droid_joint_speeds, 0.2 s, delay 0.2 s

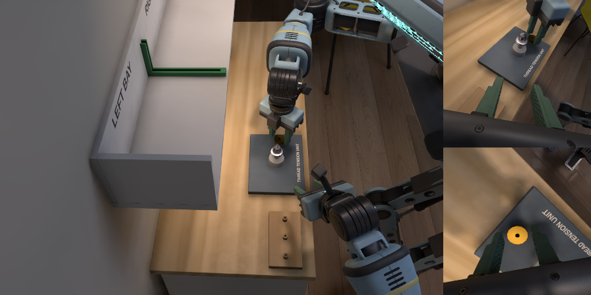R joints 121 31 -89 107 -91 91 -154, 480 -106 41, 0 -1 -100, -78 63 0, 41. L joints 75 55 -33 135 -94 66 -6, 436 129 131, 27 -74 -62, -94 -34 -1, 42. Torso joints 320. Base. Camera 582 700 1020, 5 -62 -78, -100 -1 -6

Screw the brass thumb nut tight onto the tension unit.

[-0.01, 0.00, -0.01, 0.00, -0.01, -0.01, 0.00, 0.63, 0.00, 0.00, 0.00, 0.00, 0.00, 0.00, 0.00, 0.62, 0.000, 0.000, 0.000, 0.00]
